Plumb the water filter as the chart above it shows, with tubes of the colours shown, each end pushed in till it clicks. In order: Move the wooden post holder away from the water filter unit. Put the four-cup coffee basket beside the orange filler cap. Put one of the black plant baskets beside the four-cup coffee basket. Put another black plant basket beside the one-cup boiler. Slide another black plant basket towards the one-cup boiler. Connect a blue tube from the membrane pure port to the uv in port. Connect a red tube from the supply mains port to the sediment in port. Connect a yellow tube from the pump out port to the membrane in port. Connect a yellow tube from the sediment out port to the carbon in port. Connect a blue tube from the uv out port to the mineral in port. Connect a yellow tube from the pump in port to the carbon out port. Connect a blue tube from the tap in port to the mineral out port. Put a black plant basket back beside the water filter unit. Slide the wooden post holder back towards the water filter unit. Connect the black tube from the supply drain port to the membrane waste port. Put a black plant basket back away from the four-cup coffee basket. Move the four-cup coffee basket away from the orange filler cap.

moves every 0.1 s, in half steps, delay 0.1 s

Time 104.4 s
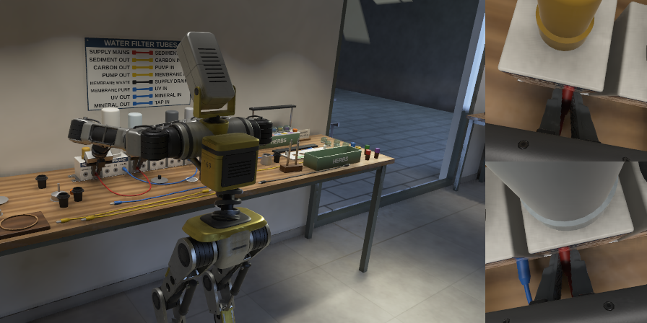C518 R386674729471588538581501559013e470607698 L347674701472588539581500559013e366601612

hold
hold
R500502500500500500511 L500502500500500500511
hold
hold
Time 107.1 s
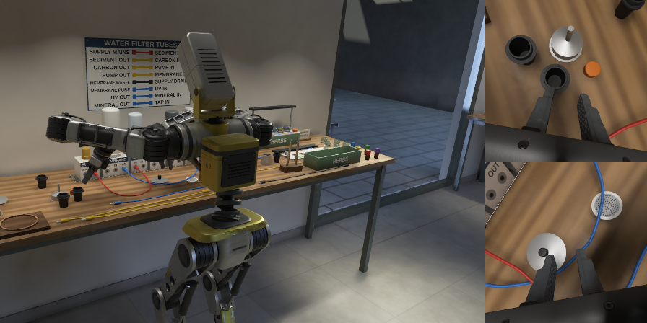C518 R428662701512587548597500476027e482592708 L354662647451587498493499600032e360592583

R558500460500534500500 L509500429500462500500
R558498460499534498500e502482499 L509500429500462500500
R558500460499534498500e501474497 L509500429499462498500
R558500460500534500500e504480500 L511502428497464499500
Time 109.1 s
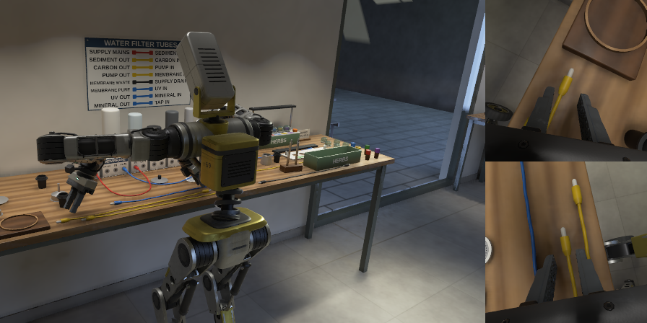C518 R468673681540587530561500421027e489592712 L356673598467587462424500566032e366599552

R517536512 L486536485
R512526510 L490526489
R506514504 L495514494
hold
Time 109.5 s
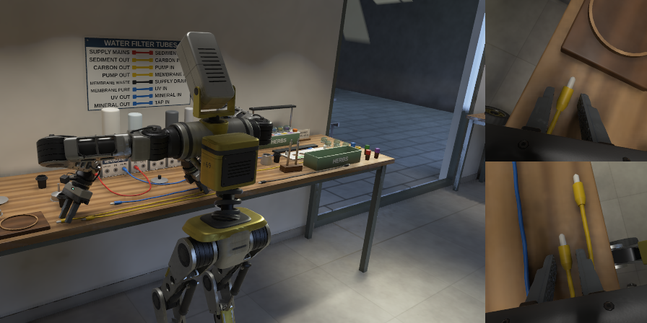C518 R472680683540587531561500421027e491597714 L353680595467587463425499566032e367601551

hold
R500502500498500501473 L500500500500500500468
hold
hold
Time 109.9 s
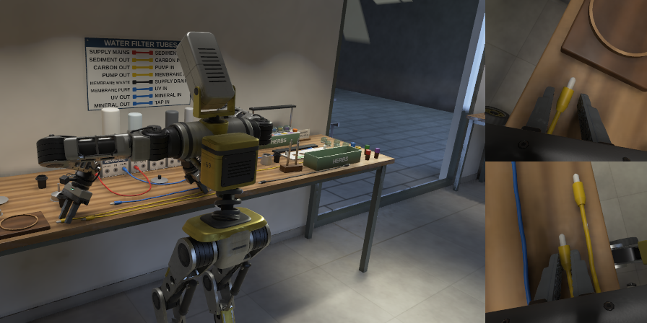C518 R472680683539587530561500421013e491597714 L353680595467587463425499566017e367601550

hold
hold
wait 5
L500500500498498501510
L501500502498498501508
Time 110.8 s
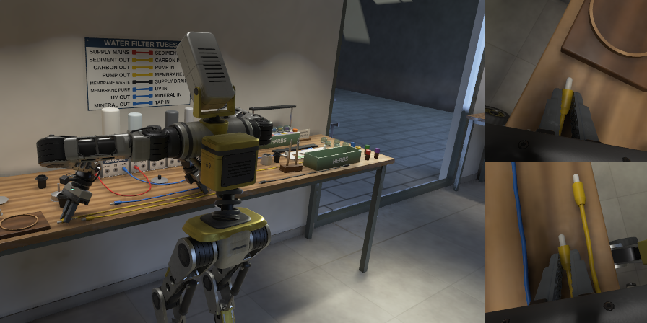C518 R472680683539587530561500421013e491597714 L353680595467587463424499566016e367601550

L499502503500500500500
hold
L501500502
L504500505499500498500
L505500506
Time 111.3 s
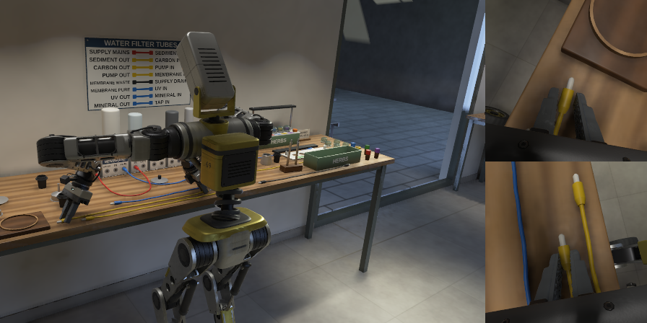C518 R472680683539587530561500421013e491597714 L353680595467586462424500565021e367601551

hold
hold
L500500500500500500479
hold
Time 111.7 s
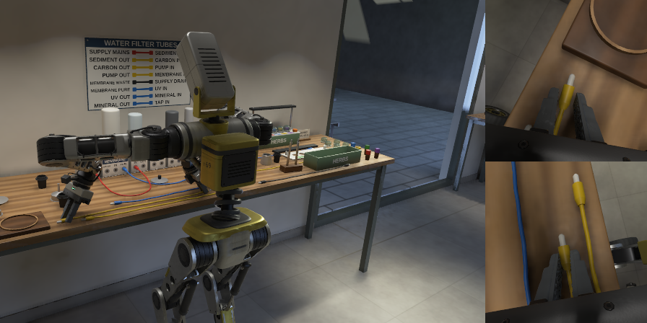C518 R472680683539587530561500421013e491597714 L353680596468587462424500565021e366601552

hold
hold
hold
hold
R498488501 L501486502
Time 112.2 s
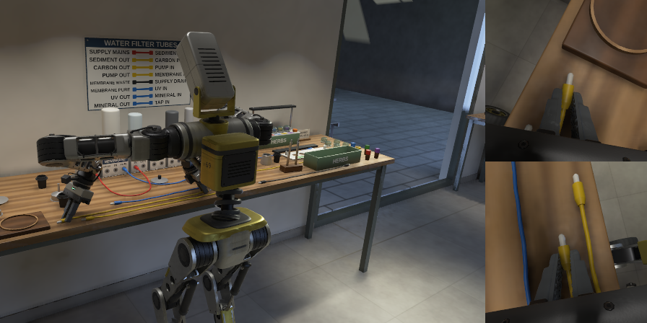C518 R472680683539587530561500421013e491597714 L353680596468587462424501565013e366601552

R496470500500498500500 L502470504500502500500
R492446502500492500500 L503446512502508499500
R487424506502484499500 L504424522504516498500
R482410513502474499500 L502410532505526496500
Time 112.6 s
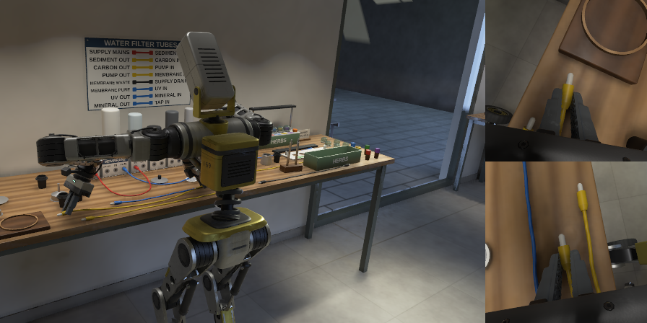C518 R470672684538587532565500424013e492593714 L354671598466587464427500569013e367600550

R478402518500468500500 L503406538504534494500
R475400521500466500500 L504404540504536494500
R475402521500466500500e525432488 L503402543504536494500
R473406522500466500500e527418478 L503406547504538494500
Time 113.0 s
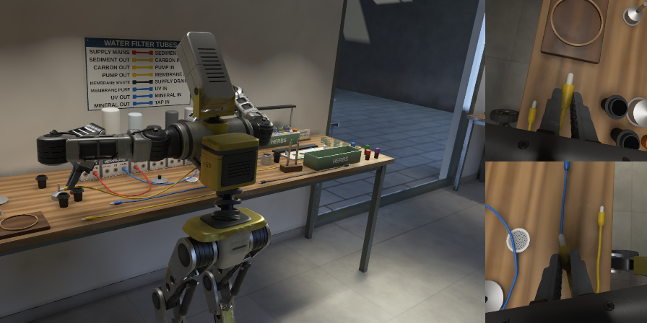C518 R465650687528587540581500442013e496579714 L355650606463590476447500585013e368598547

R469412527502466499500e528428480 L503414552501538497500
R464424531502466499500e525456488 L504424558500536500500
R459436534499468498500e522476494 L507434568499536503500
R454448538500468500500 L508448579500538504500e485460556
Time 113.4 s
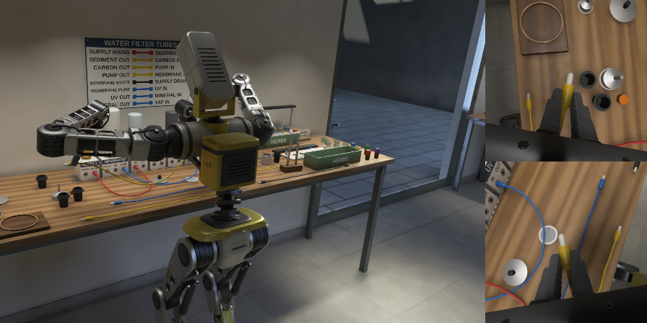C518 R458632693518587547593500464013e503565710 L356632618459590488473500596013e366592553

R450460543500468500500 L507460586500538504500
R444474545500470500500 L508474594500538504500
R440486550500472500500 L510484602500538504500
R437494553500472500500 L511492608503536505500
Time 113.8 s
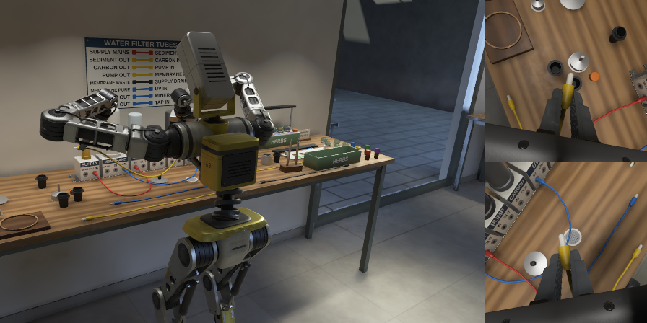C518 R446624703507587549599500487013e505564710 L357624638454589501502500600013e363584567

R435498554501472502500 L513498612503538505500
R434500552501472502500 L514500614502538504500
R434502552500472500500 L514500614501538502500e508484576
R436506551500470500500 L514506611503538501500
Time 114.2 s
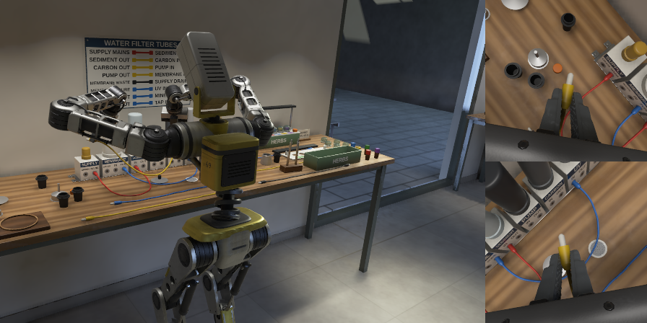C518 R432623715496587549600500508013e502567711 L360623663454587514530500595013e362580584

R440514550501470502500 L514514605503538501500
R447534542501468502500 L512536588503538501500
R455558531501468502500 L508558572503538501500
R466580521500466500500 L507580555501538502500
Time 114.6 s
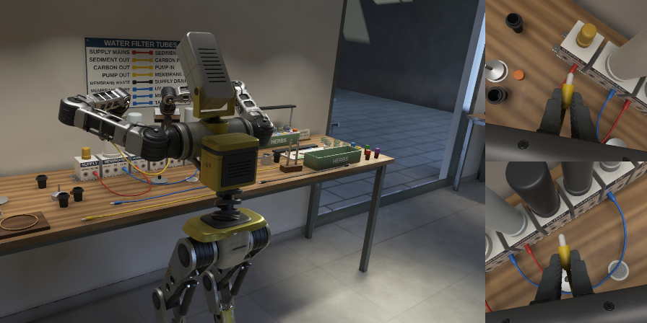C518 R420627724486587548596500528013e498573712 L363627682458587526553500585013e365580599

R475596517500464500500 L507596541500538500500
R482602518500466500500 L507606537502534499500
R488604521500470500500 L511606537502530499500
R503598534501482502500 L519600542500520500500
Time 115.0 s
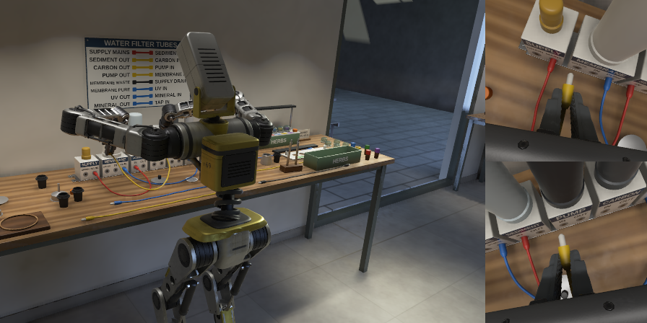C518 R414650729474587542584499554013e498584715 L365649694468587538576500565013e364590603

R518592547501492502500 L524592548500510500500
R524582548 L527582549
R522570545 L522572545e527534556
R509546536 L509548536e523522542
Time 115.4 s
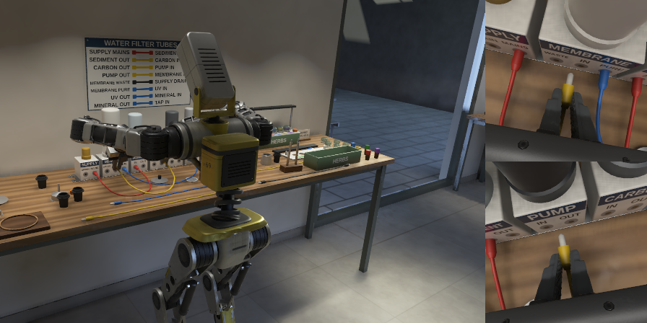C518 R417669739471587541581500559013e501596718 L370669705471587540581500559013e367600614

R497522526 L495522527
R493506512 L493508512
R497502504
L500498500
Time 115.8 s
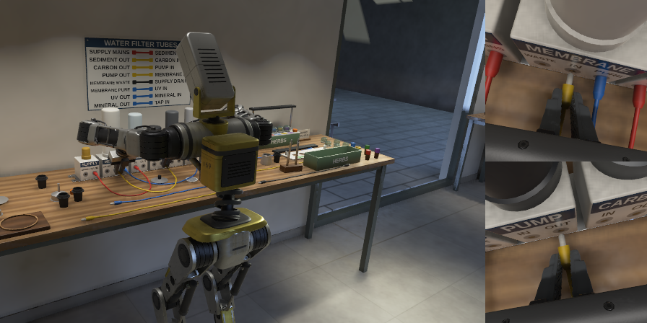C518 R417674744471586541581500559013e501600718 L370674709471587540581500559013e371604620

hold
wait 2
R498500501 L498500501
R497500504497500499500 L497502504
R496500506 L496502506
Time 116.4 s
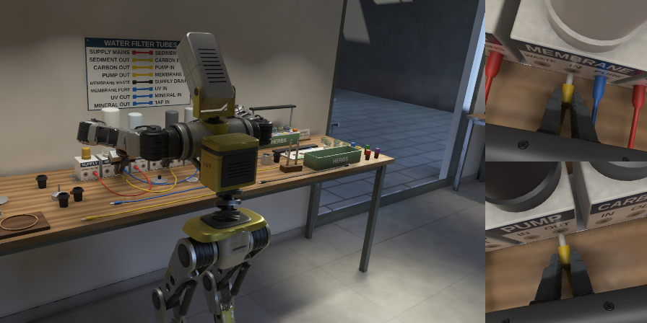C518 R417674744471586541581500559013e501600718 L370674709471587540581500559013e371604620

R495500509 L495500509
R494500510 L495500509
R494500510 L493500508
R495500512503500501500 L491500509501500502500
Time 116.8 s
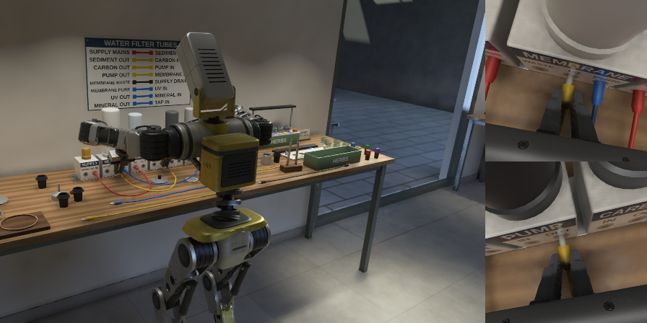C518 R416674745471587539581500559013e499601718 L369674711471587540581500559013e372604621

R494498514 L489500510
R493498517 L486500512504500503500
R492498520 L486500512
R491498522504502503500 L484500512
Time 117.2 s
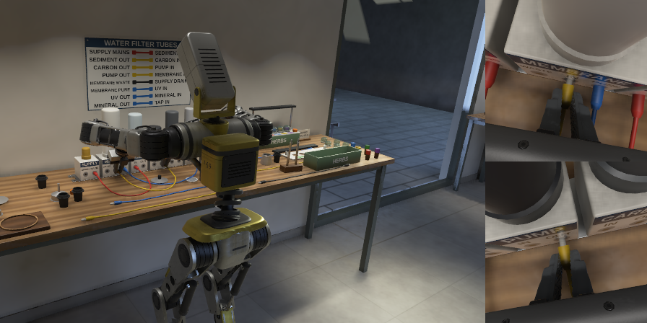C518 R416674746471587539581500559013e499601717 L368674712471587540581500559013e372605622

R492498524 L480500514
R491498527 L479500517504498503500
R488500530506502504500 L476500519
R488500535 L476500519504498505500
